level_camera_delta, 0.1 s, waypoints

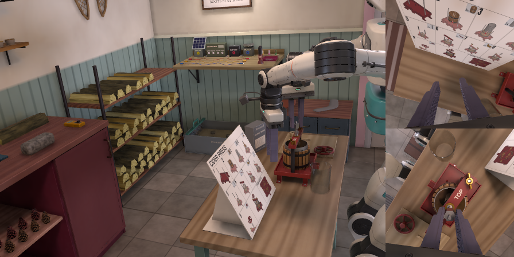R 362 577 1426, 1 100 0, -100 1 -4, 22. L 209 559 1132, 0 100 0, -2 0 100, 41. Base. Camera 1445, -3 36 93, 100 9 0

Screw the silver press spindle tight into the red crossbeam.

R500501500500500500510 L500500501500500499500 B500500500
